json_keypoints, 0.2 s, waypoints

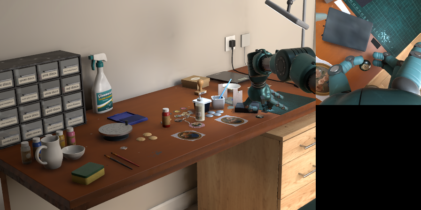R 767 -501 775, 25 -42 -88, -66 -74 17, 20, tips 0 -21 128, 35 103 129, 12 18 130, -12 18 130, -35 103 129. Camera -474 1173 1448, 72 -63 -30, -67 -74 -4
{"arm": {"points": [737.3, -451.4, 880.4, 780.1, -486.6, 772.1, 753.6, -516.3, 778.8], "thumb": [0.0, -21.1, 128.2], "index": [34.5, 102.9, 128.9], "middle": [11.5, 17.6, 130.4], "ring": [-11.5, 17.6, 130.4], "little": [-34.5, 102.9, 128.9]}}

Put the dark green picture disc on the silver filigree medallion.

{"arm": {"points": [737.9, -452.5, 874.8, 778.9, -490.3, 767.2, 756.6, -515.2, 772.8], "thumb": [0.0, -18.5, 128.2], "index": [34.5, 103.0, 129.1], "middle": [11.5, 14.6, 130.4], "ring": [-11.5, 14.6, 130.4], "little": [-34.5, 102.9, 129.2]}}
